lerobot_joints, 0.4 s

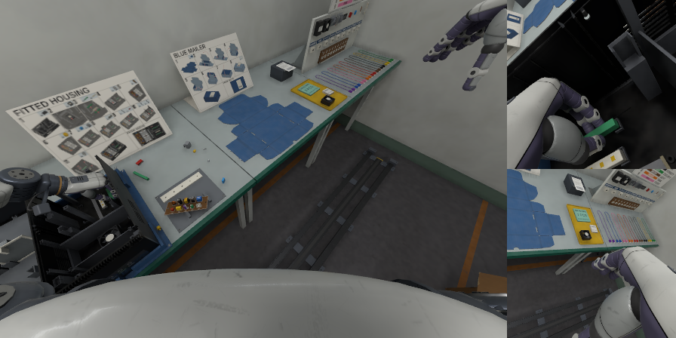R joints 0 119 21 106 -72 65 -154, 487 -391 451, 0 0 -100, 100 0 0, 96, tips 15 -12 123, 21 106 124, 4 106 125, -13 107 122, -28 104 102. L joints 41 87 -75 79 144 -45 -89, 420 540 22, 1 -3 -100, -68 73 -3, 5, tips 15 -35 125, 23 -55 126, 7 -55 126, -10 -43 56, -22 -42 51. Torso joints 678. Base. Head 0 54. Camera 123 0 614, 58 0 -81, 0 -100 0
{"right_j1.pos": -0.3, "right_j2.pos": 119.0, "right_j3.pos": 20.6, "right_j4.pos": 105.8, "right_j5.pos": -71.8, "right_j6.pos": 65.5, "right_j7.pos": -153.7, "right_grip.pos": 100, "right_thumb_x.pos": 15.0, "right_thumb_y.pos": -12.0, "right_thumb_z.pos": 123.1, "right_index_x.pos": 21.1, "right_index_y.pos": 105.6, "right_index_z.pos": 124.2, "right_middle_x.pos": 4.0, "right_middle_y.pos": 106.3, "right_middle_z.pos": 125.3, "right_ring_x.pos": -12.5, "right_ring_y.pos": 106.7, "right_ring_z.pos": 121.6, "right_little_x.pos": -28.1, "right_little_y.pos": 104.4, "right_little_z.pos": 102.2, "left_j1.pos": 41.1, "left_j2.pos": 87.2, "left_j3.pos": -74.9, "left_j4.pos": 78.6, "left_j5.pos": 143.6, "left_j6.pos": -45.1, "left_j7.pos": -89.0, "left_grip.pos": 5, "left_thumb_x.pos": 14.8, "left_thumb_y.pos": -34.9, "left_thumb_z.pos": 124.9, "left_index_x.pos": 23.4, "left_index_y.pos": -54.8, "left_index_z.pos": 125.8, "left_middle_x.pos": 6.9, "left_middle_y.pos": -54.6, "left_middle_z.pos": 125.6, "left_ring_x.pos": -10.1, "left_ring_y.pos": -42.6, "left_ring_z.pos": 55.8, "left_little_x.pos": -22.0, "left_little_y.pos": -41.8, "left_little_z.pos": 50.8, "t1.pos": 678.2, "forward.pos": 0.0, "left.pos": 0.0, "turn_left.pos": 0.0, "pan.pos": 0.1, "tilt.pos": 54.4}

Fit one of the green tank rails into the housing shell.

{"right_j1.pos": -0.3, "right_j2.pos": 119.1, "right_j3.pos": 20.7, "right_j4.pos": 105.8, "right_j5.pos": -71.8, "right_j6.pos": 65.5, "right_j7.pos": -153.7, "right_grip.pos": 100, "right_thumb_x.pos": 14.9, "right_thumb_y.pos": -12.0, "right_thumb_z.pos": 123.1, "right_index_x.pos": 21.1, "right_index_y.pos": 105.6, "right_index_z.pos": 124.3, "right_middle_x.pos": 3.9, "right_middle_y.pos": 106.3, "right_middle_z.pos": 125.3, "right_ring_x.pos": -12.6, "right_ring_y.pos": 106.7, "right_ring_z.pos": 121.6, "right_little_x.pos": -28.1, "right_little_y.pos": 104.4, "right_little_z.pos": 102.2, "left_j1.pos": 41.0, "left_j2.pos": 86.8, "left_j3.pos": -74.9, "left_j4.pos": 77.9, "left_j5.pos": 143.8, "left_j6.pos": -45.3, "left_j7.pos": -89.5, "left_grip.pos": 0, "left_thumb_x.pos": 17.0, "left_thumb_y.pos": -55.0, "left_thumb_z.pos": 117.6, "left_index_x.pos": 22.4, "left_index_y.pos": -46.4, "left_index_z.pos": 122.1, "left_middle_x.pos": 5.3, "left_middle_y.pos": -44.9, "left_middle_z.pos": 120.5, "left_ring_x.pos": -10.5, "left_ring_y.pos": -42.0, "left_ring_z.pos": 55.9, "left_little_x.pos": -21.5, "left_little_y.pos": -41.4, "left_little_z.pos": 51.3, "t1.pos": 678.2, "forward.pos": 0.0, "left.pos": 0.0, "turn_left.pos": 0.0, "pan.pos": 0.0, "tilt.pos": 54.3}
